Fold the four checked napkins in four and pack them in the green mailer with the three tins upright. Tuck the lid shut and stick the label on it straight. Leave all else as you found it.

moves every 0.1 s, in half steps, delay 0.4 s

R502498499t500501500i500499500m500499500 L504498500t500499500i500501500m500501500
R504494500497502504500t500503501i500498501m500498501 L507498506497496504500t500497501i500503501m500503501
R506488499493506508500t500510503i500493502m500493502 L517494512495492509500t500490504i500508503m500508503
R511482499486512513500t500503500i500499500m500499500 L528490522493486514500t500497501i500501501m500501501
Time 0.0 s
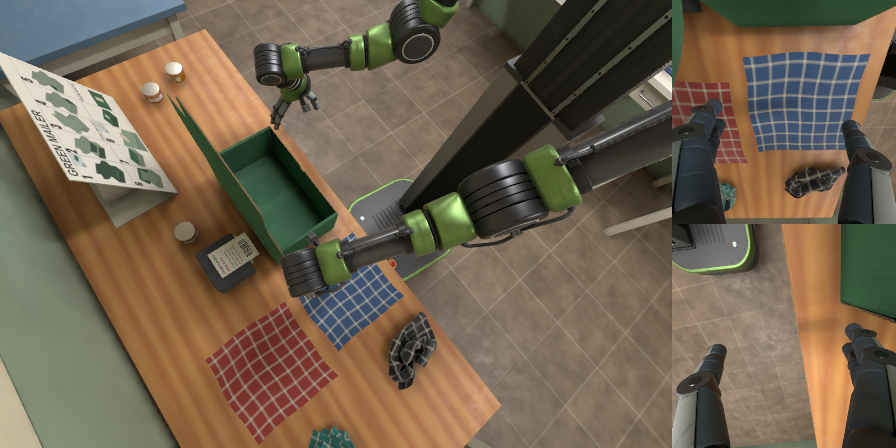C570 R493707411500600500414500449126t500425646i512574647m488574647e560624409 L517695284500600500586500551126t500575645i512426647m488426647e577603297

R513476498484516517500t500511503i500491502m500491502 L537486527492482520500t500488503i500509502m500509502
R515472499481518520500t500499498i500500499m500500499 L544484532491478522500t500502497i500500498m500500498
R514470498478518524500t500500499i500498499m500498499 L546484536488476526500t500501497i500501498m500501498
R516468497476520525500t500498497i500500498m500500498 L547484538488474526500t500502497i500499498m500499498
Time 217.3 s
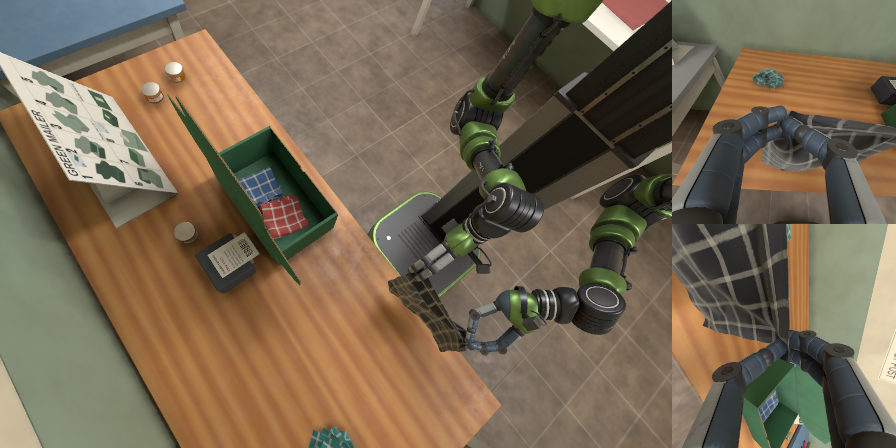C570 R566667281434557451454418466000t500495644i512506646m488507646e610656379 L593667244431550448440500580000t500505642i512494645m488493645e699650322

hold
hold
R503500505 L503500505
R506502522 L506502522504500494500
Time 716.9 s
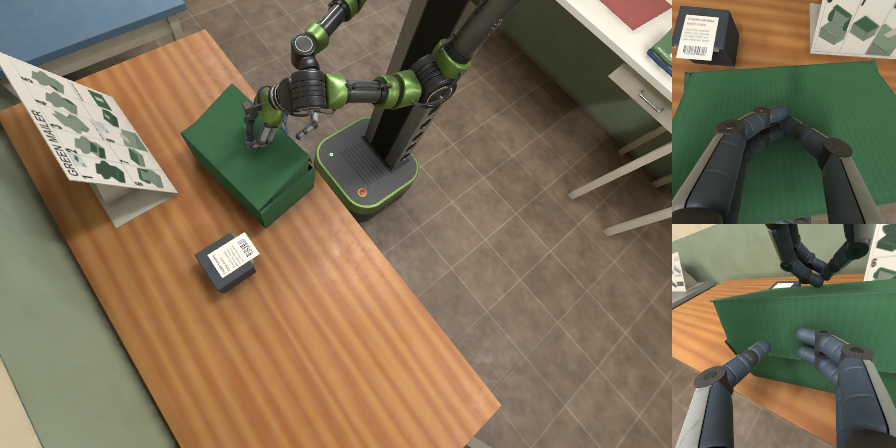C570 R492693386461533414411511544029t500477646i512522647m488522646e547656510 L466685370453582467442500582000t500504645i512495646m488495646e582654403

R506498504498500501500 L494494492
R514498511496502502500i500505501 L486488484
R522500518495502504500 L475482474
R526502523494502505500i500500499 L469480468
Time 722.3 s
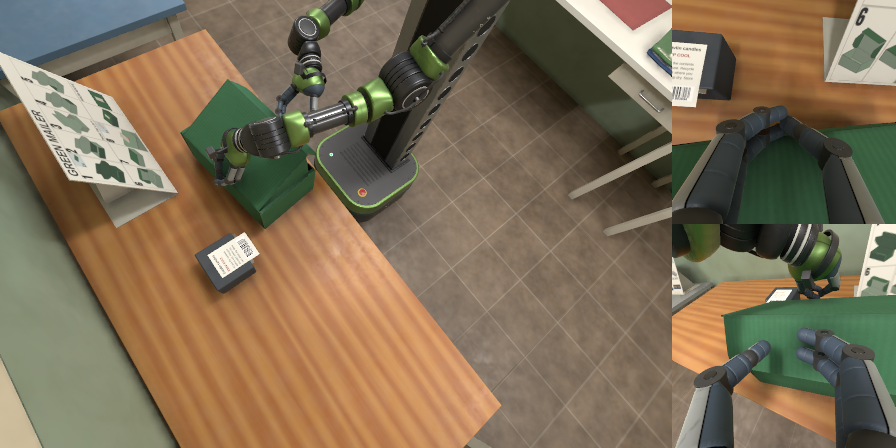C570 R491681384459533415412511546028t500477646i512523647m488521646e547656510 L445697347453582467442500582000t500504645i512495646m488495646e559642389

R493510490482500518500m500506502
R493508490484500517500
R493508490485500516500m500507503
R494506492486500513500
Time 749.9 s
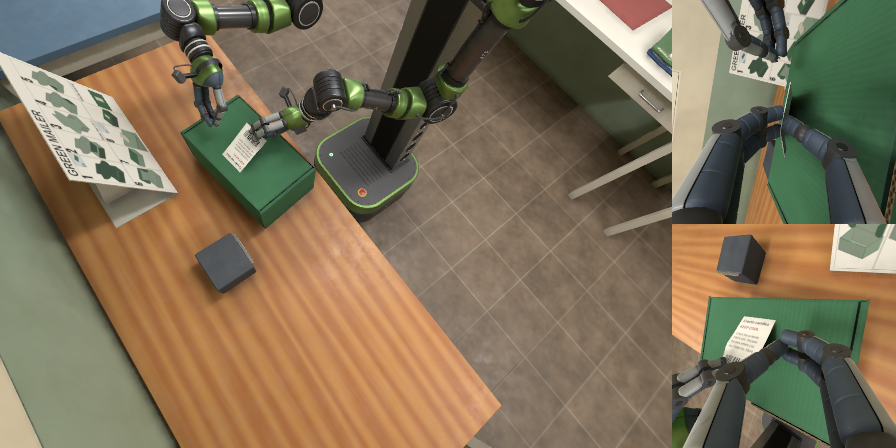C570 R441683382506580441424542549000t500496645i512505646m488504646e495661471 L468687376411534470522590537000t500506643i512493645m488493645e594676408

R516502468508528474500
R521506466509528476500
R527510459509528478500
R531516452510530480500
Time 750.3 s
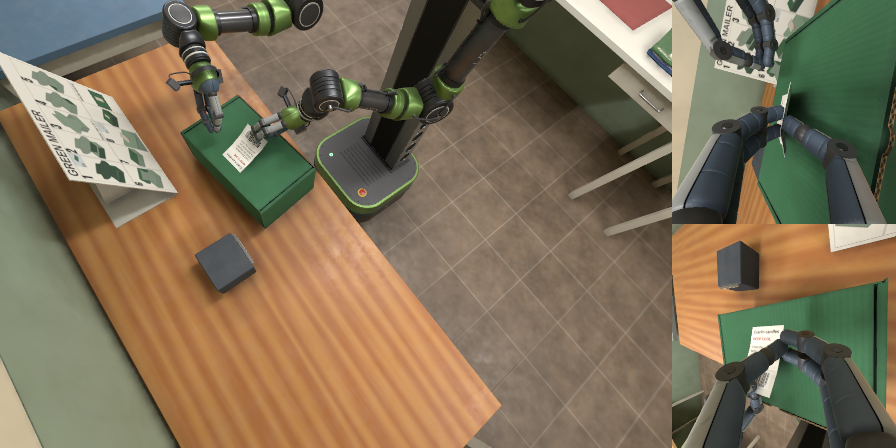C570 R442683377511581442442552562000t500496645i512505646m488504646e496661469 L469688376413542472527586543000t500506643i512493645m488493645e592676407

R533520449510528480500
R534522451509526482500
R530524457507520486500
R526524466505514491500
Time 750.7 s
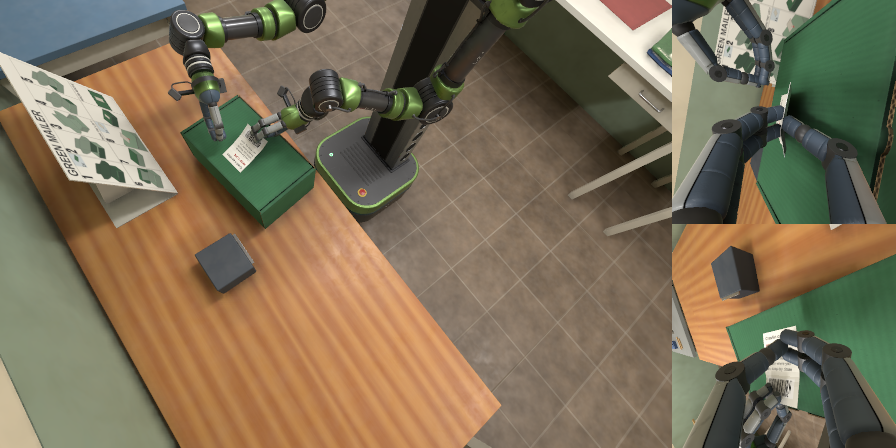C570 R445685371513583445461555574000t500496645i512505646m488504646e498661467 L469688376414542472528586543000t500506643i512493645m488493645e591676407

R518524478502508495500
R514522487
R510524493
R510522493
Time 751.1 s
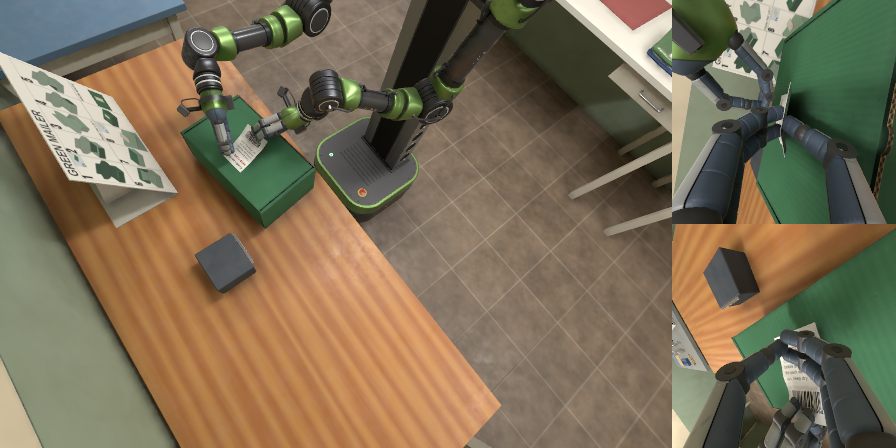C570 R450689363514584447476554580000t500496645i512505646m488504646e501662465 L469688376414542472528586543000t500506643i512493645m488493645e591676407

R507518497
R505514497
hold
hold
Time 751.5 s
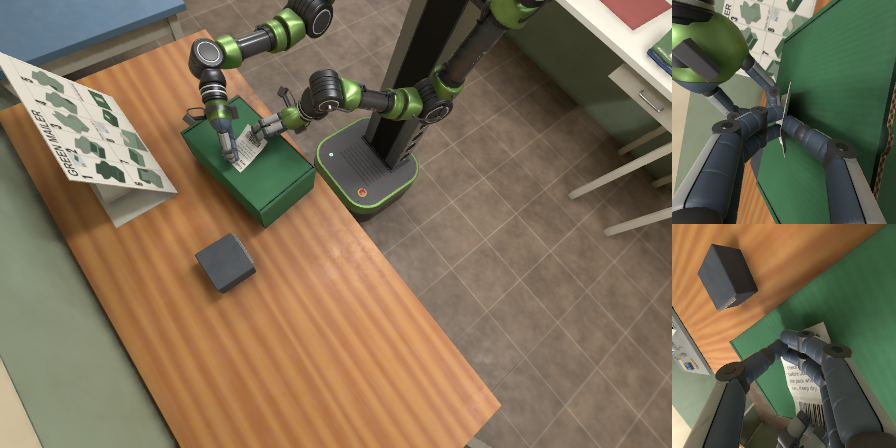C570 R452693361514584448478554581000t500496645i512505646m488504646e503662464 L469688376414542472528586543000t500506643i512493645m488493645e591676407

hold
R503500501
R503502501
hold
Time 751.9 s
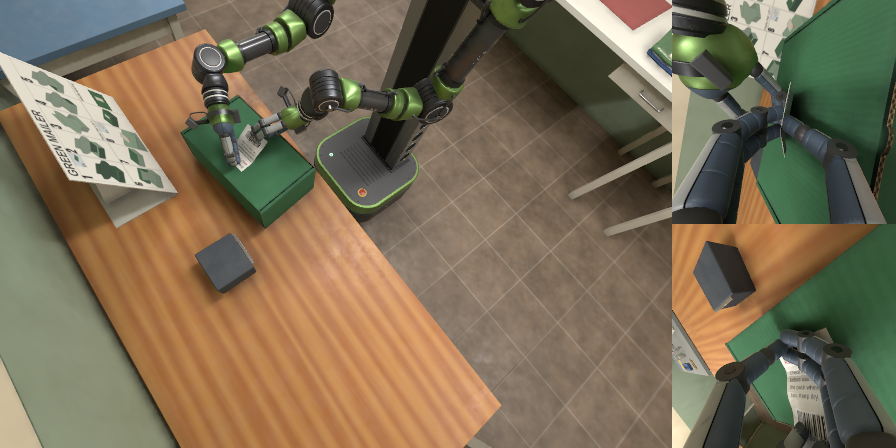C570 R453695360514584447477554581000t500496645i512505646m488504646e503662464 L469688376414542472528586543000t500506643i512493645m488493645e591676407

R503504501 Lt500494497i500505498m500505498
Lt500498499i500502499m500502499
Lt500501500i500499500m500499500
Rm500499500 L501496502t500502500i500498500m500498500
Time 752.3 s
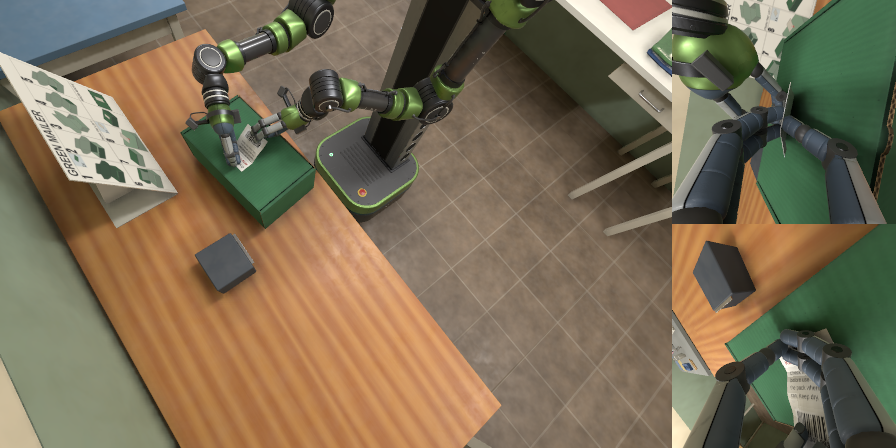C570 R453695360514584447477555581000t500496645i512505646m488504646e503662464 L469688376414542472528586543000t500506643i512493645m488493645e591676407

L503496501t500501500i500499500m500499500
L507494506t500501500i500498500m500498500
L513496509t500503500i500496500m500496500
L524496518t500507501i500494501m500494501
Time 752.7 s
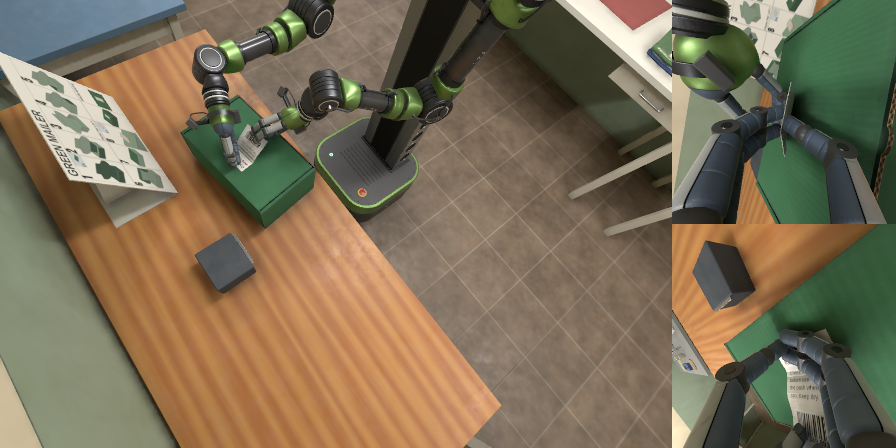C570 R453696360514584447477555581000t500495645i512504646m488503646e503662464 L469688376414542472528586543000t500507643i512492645m488492645e591676407

L533496522t500507501
L536496525t500509501i500495501m500495501
L535496523t500509501i500495501m500495501
L534492515497502499500t500508500i500495500m500495500
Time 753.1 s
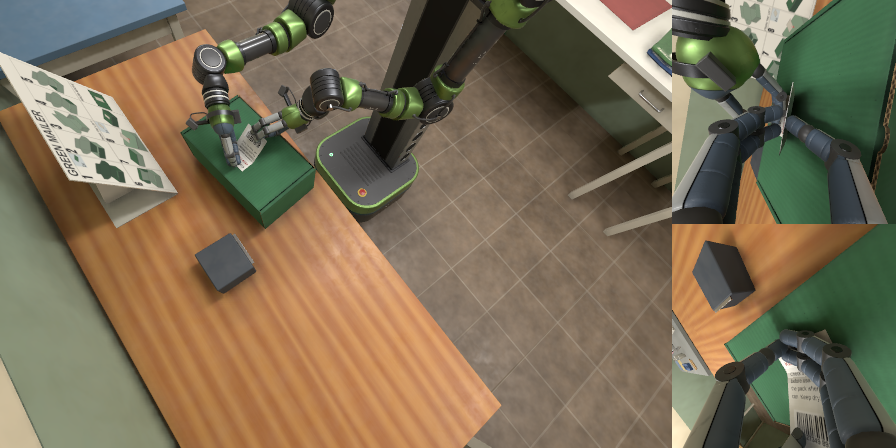C570 R453696360514584447477555581000t500495645i512504646m488503646e503662464 L470688377414542472528586543006t500512644i512489645m488489646e593676408

Ri500499500 L533490504t500508500i500494500m500495500
L538484491493502499500t500506500m500496500
L543480479489502496500t500506500i500495500m500495500
L552474469485504496500
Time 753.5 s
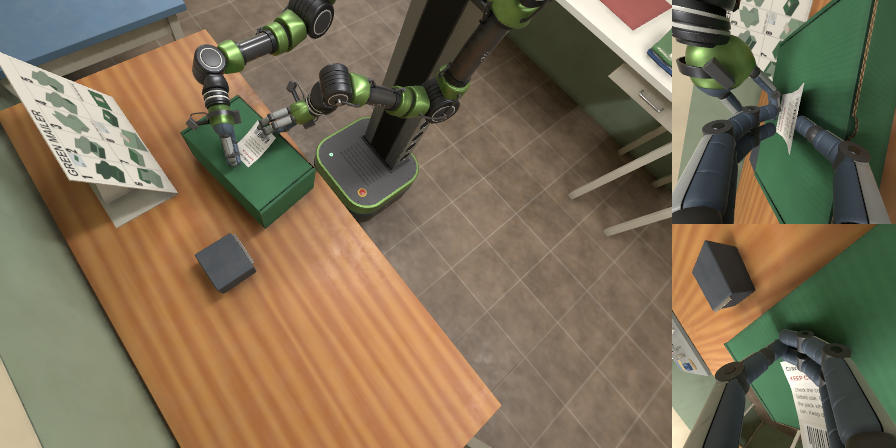C570 R453696360514584447477555581000t500495645i512504646m488503646e503662464 L476687381414542472528586543022t500522645i512483647m488483647e598677410

L556470460484504494500t500504500i500496500m500496500
L562468453482504495500t500502500m500497500
L562464449480504494500t500502500i500496500m500496500
L564464448480504494500
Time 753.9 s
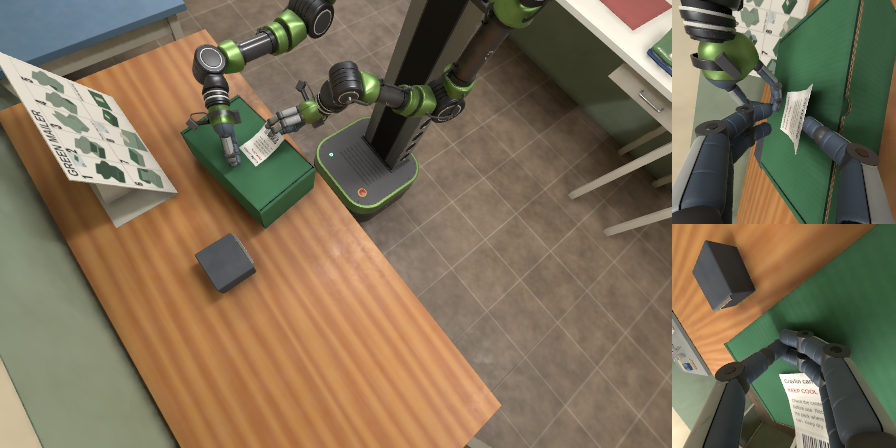C570 R453696360514584447477555581000t500495645i512504646m488503646e503662464 L483684378414542471530588538035t500529645i512478646m488478647e602677410

L561464447480504494500t500502500i500496500m500496500
L558468450481504493500
L551470454482504495500t500503500i500496500m500496500
L542476462487502495500
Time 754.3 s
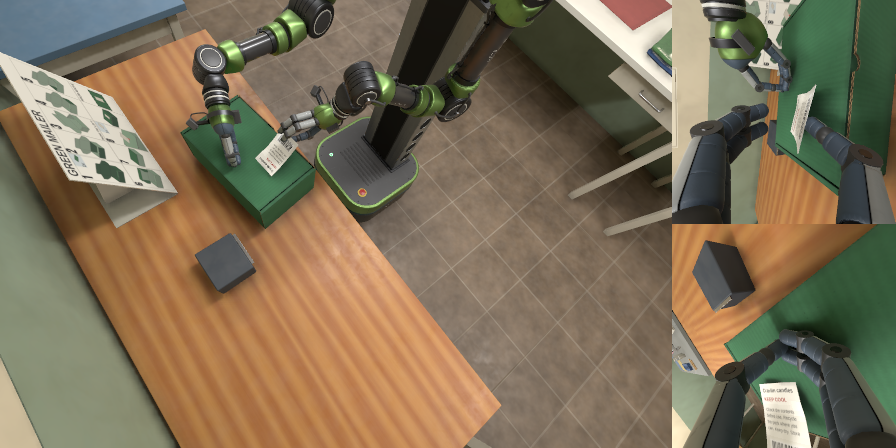C570 R453696360514584447477555581000t500495645i512504646m488503646e503662464 L493679370414541470534590527041t500532645i512474646m488474647e607677412

L533480471489502496500
L521486483492500497500
Lt500500501
Lt500499501
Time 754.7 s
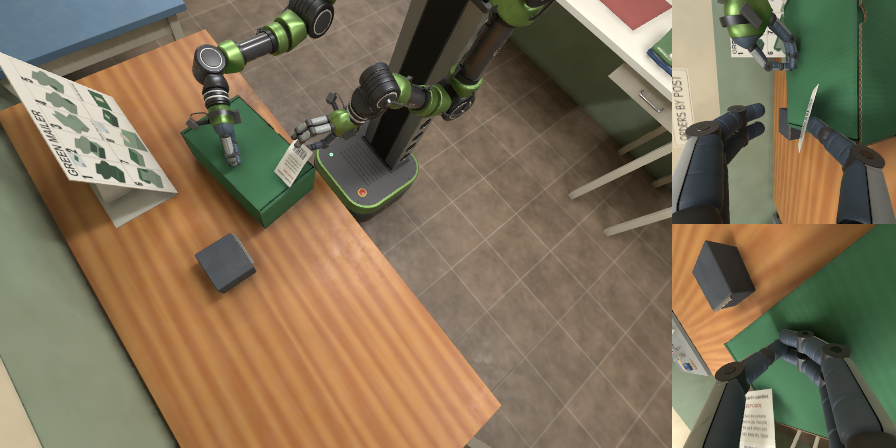C570 R453696360514584447477555581000t500495645i512504646m488503646e503662464 L501674362415541468537591517047t500534645i512470646m488470647e609677413

hold
Lt500498500
hold
hold
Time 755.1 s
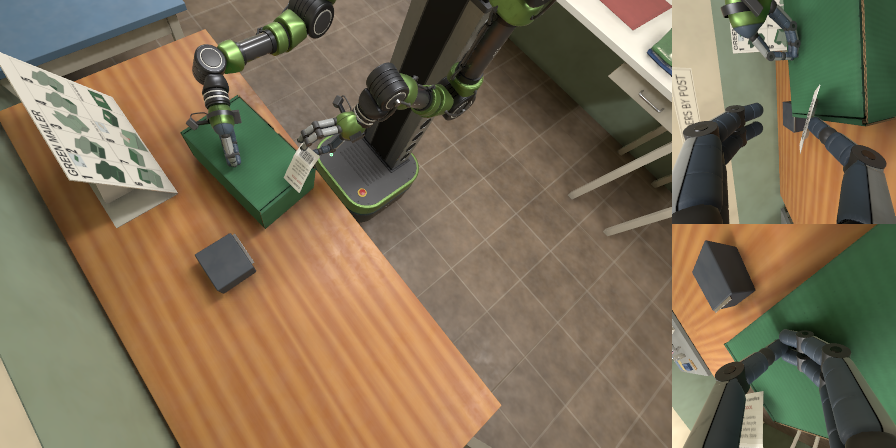C570 R453696360514584447477555581000t500495645i512504646m488503646e503662464 L504672360415541466538591514049t500535646i512469646m488469647e609677413

Lt500499500
hold
R501496502 L500492500t500499499
R501488502 L500484500
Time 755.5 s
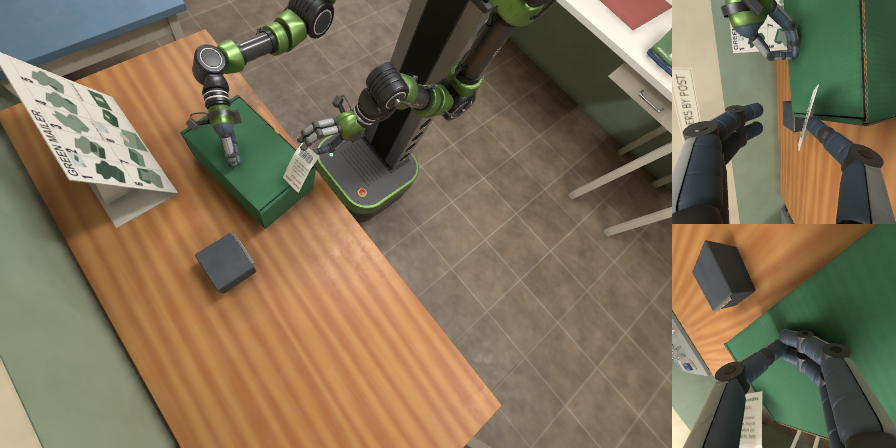C570 R453696360514584447477555581000t500495645i512504646m488503646e503662464 L504672360415541466538591514047t500533646i512469646m488469647e609677413

R499482503 L500472500
R499476503 L499466503
R495474509 L499468503
R490476516 L498474505i500502500m500502500
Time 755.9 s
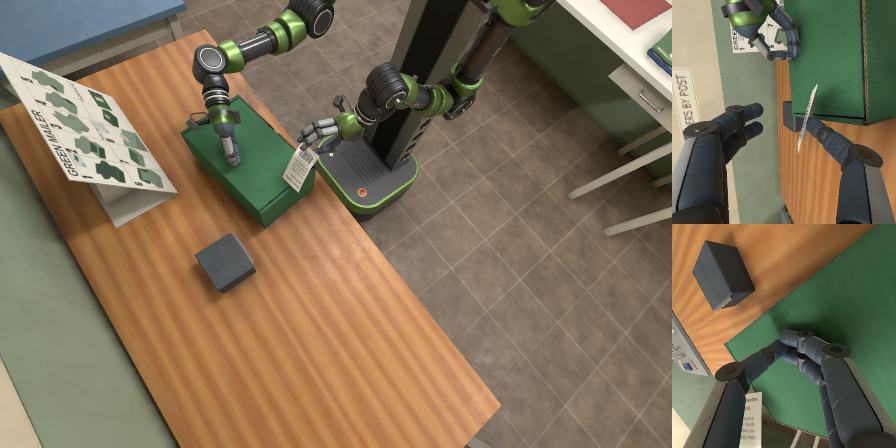C570 R453695360514584448477554581000t500495645i512504646m488504646e503662464 L504671360415541466538591514046t500532645i512469646m488469647e608677413

R478476528 L492482506503500501500t500497500m500503500
R467478538 L482490509504498505500t500493499i500505499m500506499
R458478547 L470498512508496507500t500490498i500507498m500508498
R452478554 L458502518511494510500t500491498i500507498
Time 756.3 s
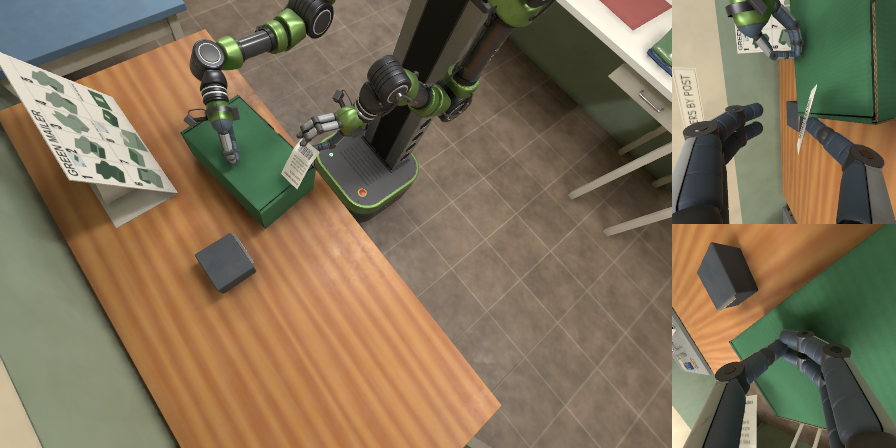C570 R452692361514584447477554581000t500495645i512504646m488504646e502662465 L503666360415541466538591514046t500532645i512469646m488469647e605677411

R451478554 L449504522514494511500i500505499
R452480554 L443504525517494512500i500502500
R458484547 L441504526518494514500i500501500
R465488539 L443504525515494513500
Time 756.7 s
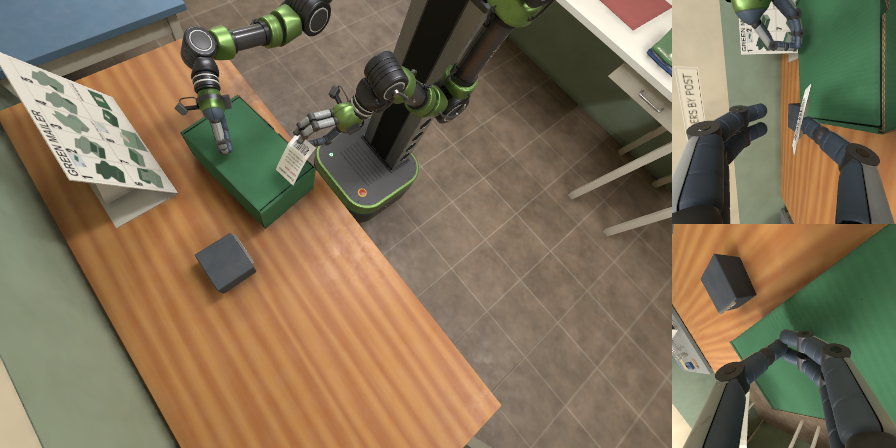C570 R445688368514584447478555581000t500495645i512504646m488504646e500662467 L499665361415539466535592519030t500523643i512476645m488477645e603677410

R479492525 L447506523514494511500
L450508521511494510500
L450510521511496508500
L450512521508496507500
